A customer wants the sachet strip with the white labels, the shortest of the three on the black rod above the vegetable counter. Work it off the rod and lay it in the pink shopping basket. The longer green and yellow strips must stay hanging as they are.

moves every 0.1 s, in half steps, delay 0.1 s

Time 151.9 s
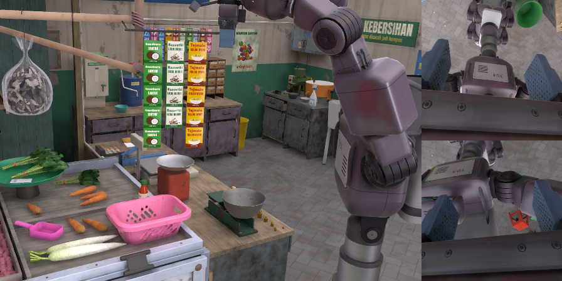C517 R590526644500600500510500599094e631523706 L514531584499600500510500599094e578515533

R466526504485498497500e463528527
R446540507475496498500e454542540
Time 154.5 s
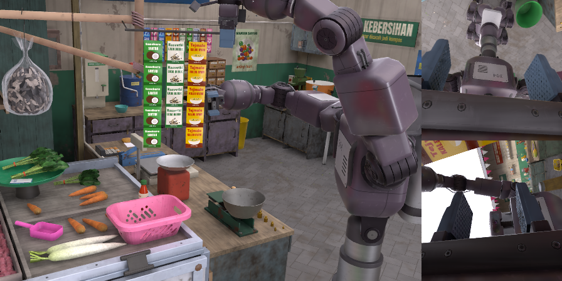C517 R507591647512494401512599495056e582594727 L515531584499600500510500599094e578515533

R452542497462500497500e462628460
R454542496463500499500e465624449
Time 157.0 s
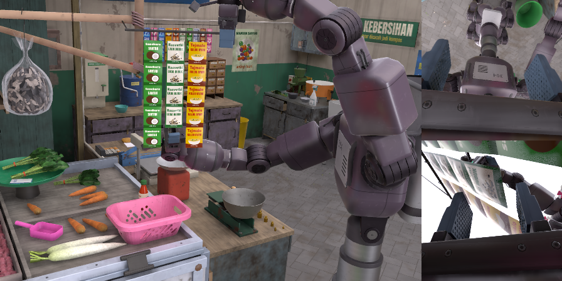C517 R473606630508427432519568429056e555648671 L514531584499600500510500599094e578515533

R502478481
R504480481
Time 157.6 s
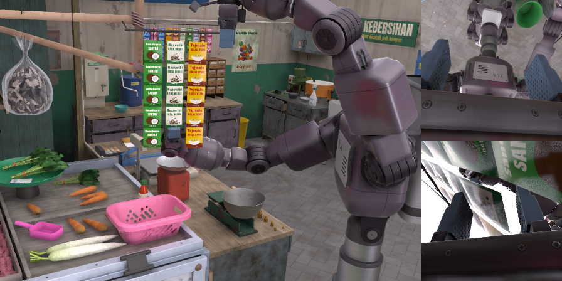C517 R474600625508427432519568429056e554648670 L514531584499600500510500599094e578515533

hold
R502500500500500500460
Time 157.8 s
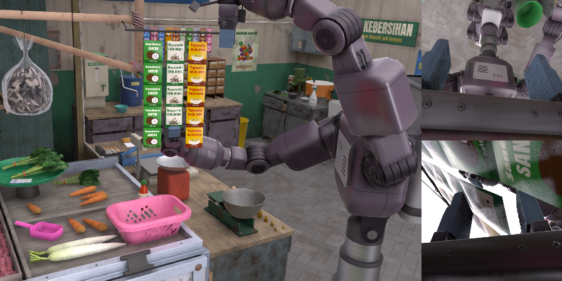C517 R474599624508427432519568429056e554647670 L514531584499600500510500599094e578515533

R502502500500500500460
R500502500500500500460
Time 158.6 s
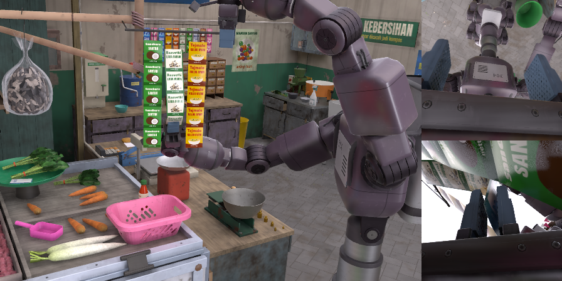C517 R474599624508427432519568429016e554648670 L514531584499600500510500599094e578515533

hold
hold
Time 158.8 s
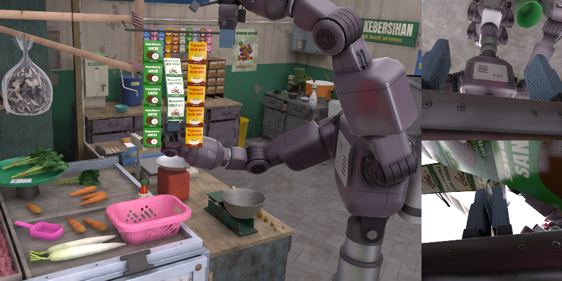C517 R474599624508427432519568429002e554648670 L514531584499600500510500599094e578515533

hold
hold
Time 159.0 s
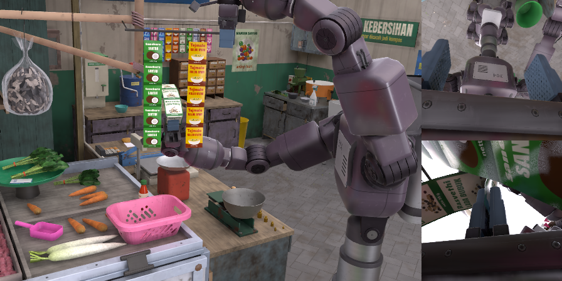C517 R474599624508427432519568429002e554648670 L514531584499600500510500599094e578515533

R500500500
hold
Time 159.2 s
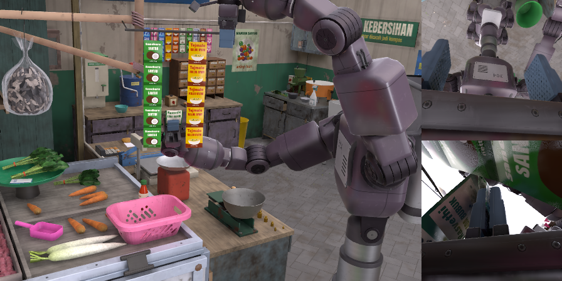C517 R474599624508427432519568429002e554648670 L514531584499600500510500599094e578515533

hold
hold
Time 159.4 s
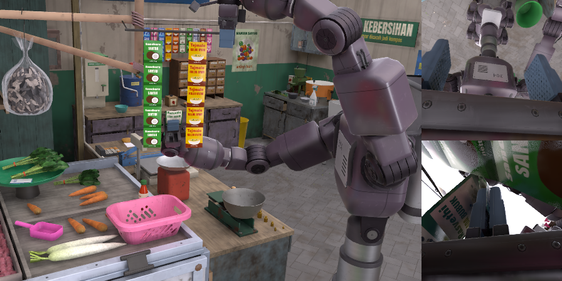C517 R474599624508427432519568429002e554648670 L514531584499600500510500599094e578515533

hold
hold
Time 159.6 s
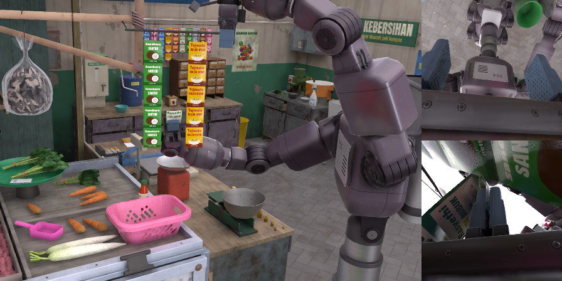C517 R474599624508427432519568429002e554648670 L514531584499600500510500599094e578515533

R500504500
R500510500
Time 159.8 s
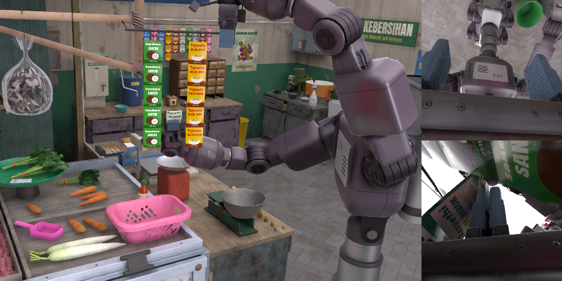C517 R474599624508427432519568429002e554648670 L514531584499600500510500599094e578515533

R500520502
R500528502502500501500
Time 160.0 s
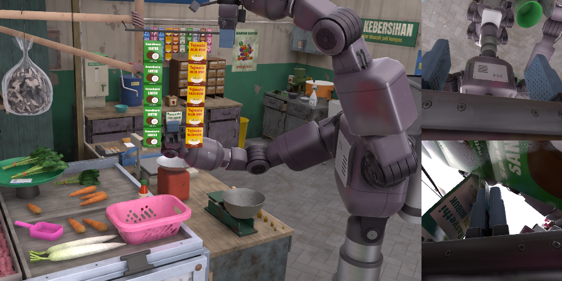C517 R474601624508427432519568429002e554648670 L514531584499600500510500599094e578515533

R499534502
R499536502
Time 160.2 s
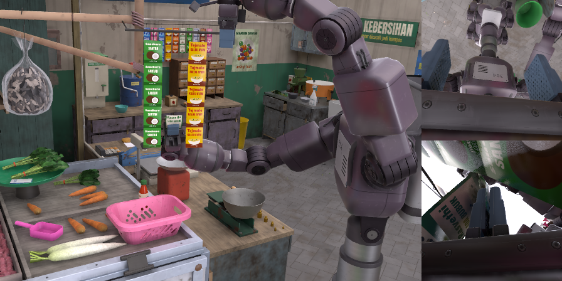C517 R474604625509427432519568430002e554649670 L514531584499600500510500599094e578515533

R499538502502500500500
R499538504504500501500
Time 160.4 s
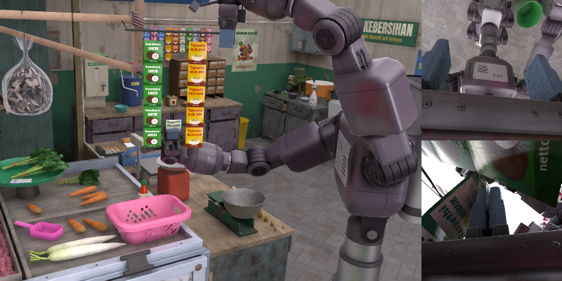C517 R474608625509427432519568430002e555650669 L514531584499600500510500599094e578515533

R501538504
R500536502
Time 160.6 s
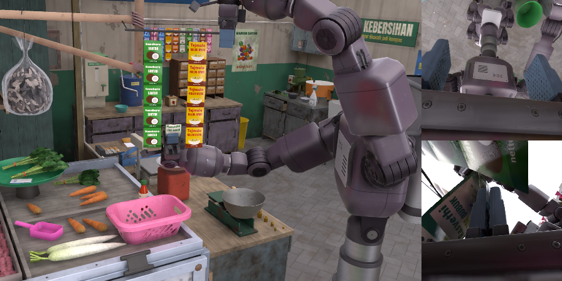C517 R474613626509428431518569430002e555650668 L514531584499600500510500599094e578515533

R498534500504500499500
R498530500
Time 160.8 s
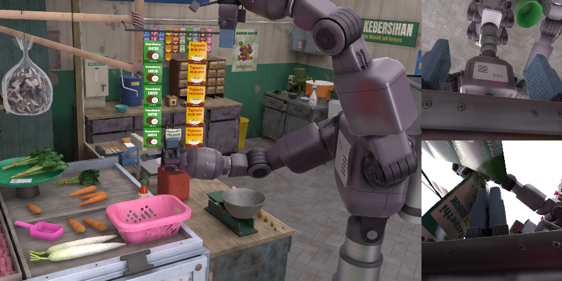C517 R474617626509428431518569430002e555651668 L514531584499600500510500599094e578515533

R500522502
R500514502
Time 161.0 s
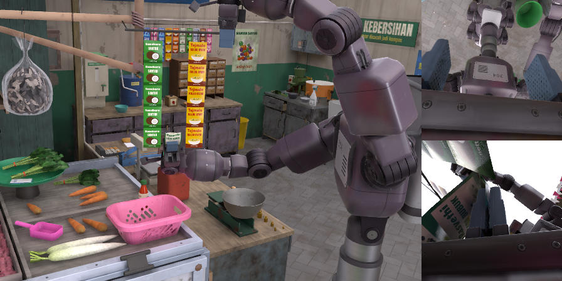C517 R474620626508429430518570431002e556651667 L514531584499600500510500599094e578515533

hold
hold
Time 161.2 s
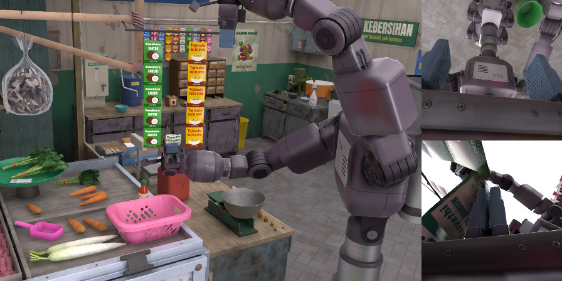C517 R474621626508429430518570431002e556652667 L514531584499600500510500599094e578515533

R500500498
hold
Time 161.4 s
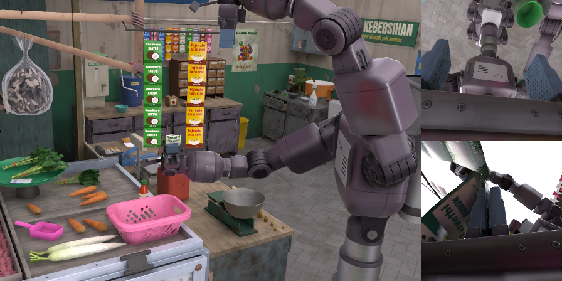C517 R473621626509429430518570431002e556652667 L514531584499600500510500599094e578515533

hold
hold
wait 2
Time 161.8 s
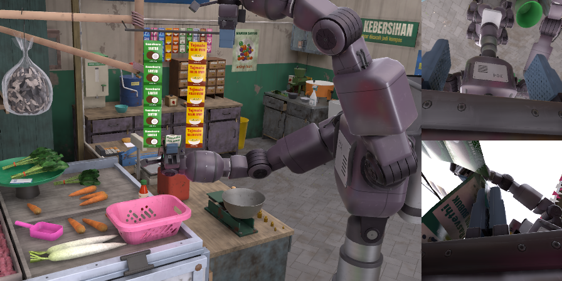C517 R473621626509429430518570431002e556651667 L514531584499600500510500599094e578515533

hold
hold
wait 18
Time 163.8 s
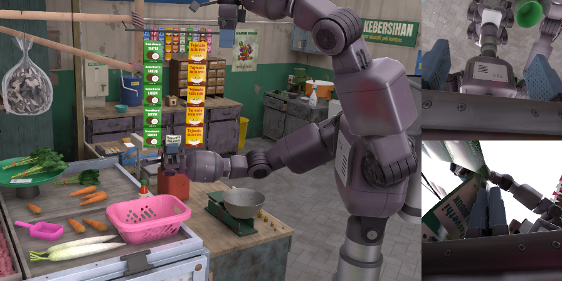C517 R473621626509429430518570431002e556652667 L514531584499600500510500599094e578515533

hold
hold
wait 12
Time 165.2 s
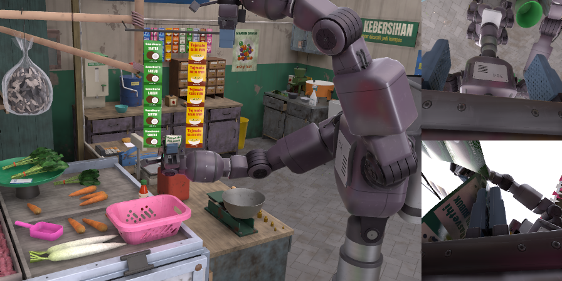C517 R473621626509429430518570431002e556651667 L514531584499600500510500599094e578515533

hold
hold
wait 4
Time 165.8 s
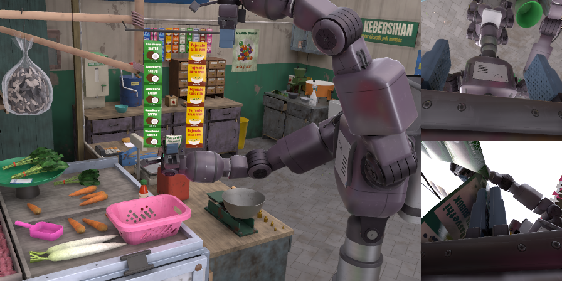C517 R473621626509429430519570431002e556651667 L514531584499600500510500599094e578515533

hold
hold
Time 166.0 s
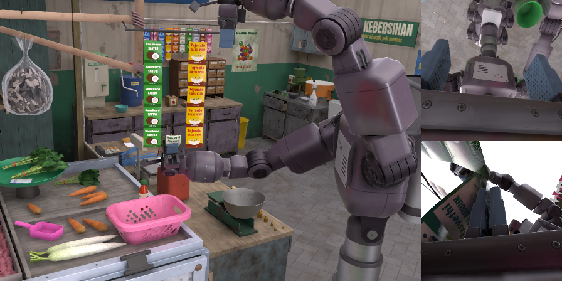C517 R473621626509429430518570431002e556651667 L514531584499600500510500599094e578515533

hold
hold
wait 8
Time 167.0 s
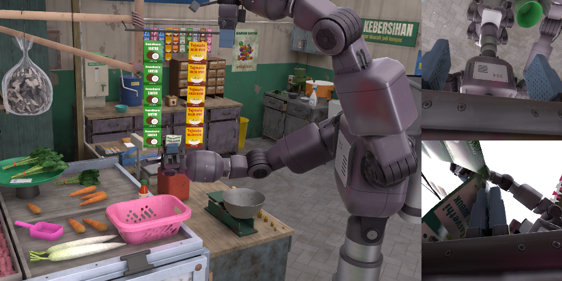C517 R473621626509429430519570431002e556651667 L514531584499600500510500599094e578515533

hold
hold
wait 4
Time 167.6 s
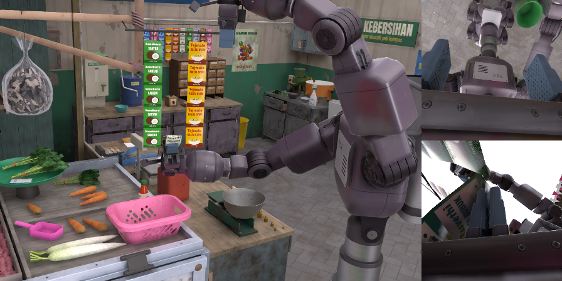C517 R473621626509429430519570431002e556651667 L514531584499600500510500599094e578515533

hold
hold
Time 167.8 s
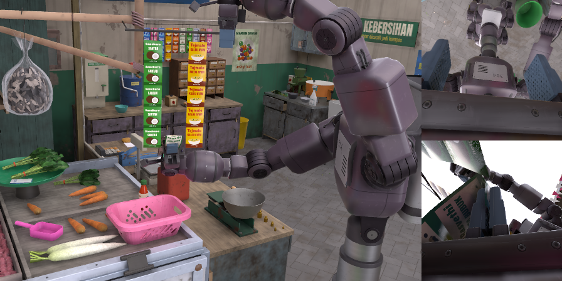C517 R473621626509429430519570431002e556651667 L514531584499600500510500599094e578515533

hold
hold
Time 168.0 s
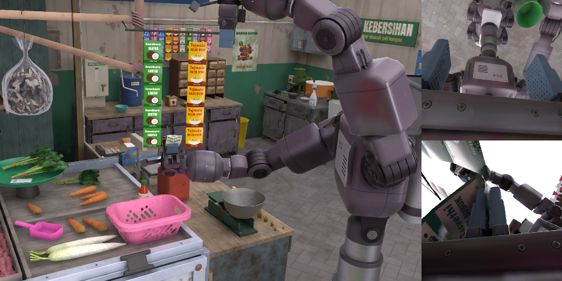C517 R473621626509429430519570431002e556651667 L514531584499600500510500599094e578515533

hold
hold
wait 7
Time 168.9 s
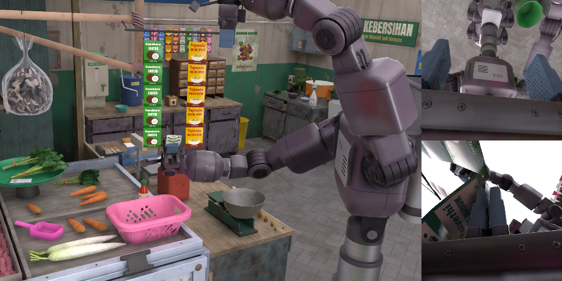C517 R473621626509429430519570431002e556651667 L514531584499600500510500599094e578515533

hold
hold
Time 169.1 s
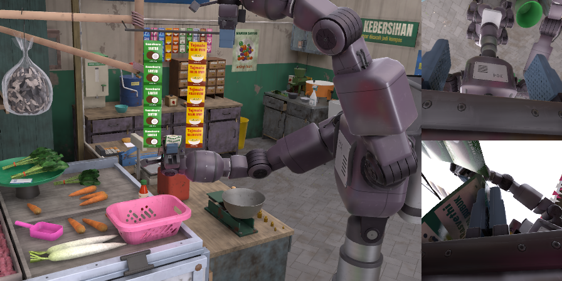C517 R473621626509429430519570431002e556651667 L514531584499600500510500599094e578515533

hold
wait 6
R496500511504500501500
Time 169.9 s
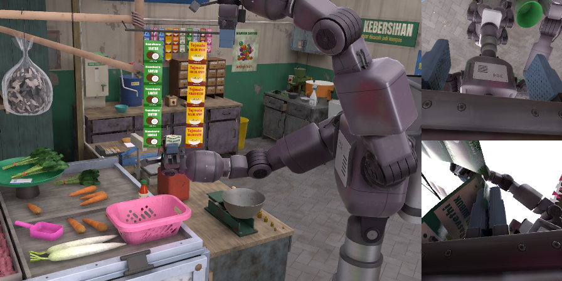C517 R473621626509429430519570431002e556651667 L514531584499600500510500599094e578515533

R494500526510502500500
R488502544518506498500
